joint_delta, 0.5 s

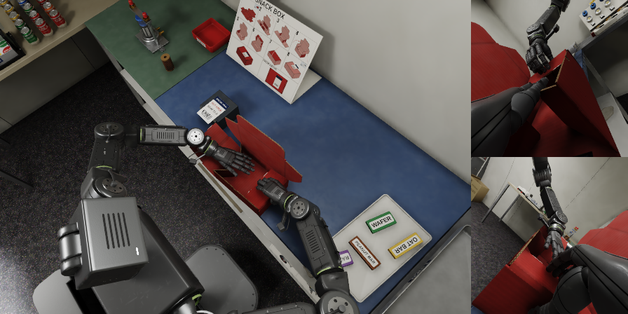R joints 72 37 -98 95 130 -32 -69, 453 10 920, -3 37 -93, -4 93 37, 56, tips 13 4 105, 17 72 106, 3 73 105, -10 69 103, -23 71 91. L joints 32 63 -62 100 129 -32 -78, 445 175 863, 10 -41 -91, -38 83 -42, 25, tips 47 -87 62, 22 -120 81, 4 -129 86, -15 -122 82, -33 -102 72. Torso joints 764. Base. Camera 234 -277 1979, 20 40 -90, 75 -65 -12

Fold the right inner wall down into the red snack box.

R511484476479506492496491t500507500i500498499m500498500r500500500l500499500 L490493506486511493483503t502502502i500500500m500500500r500500500l499502502 B500500500
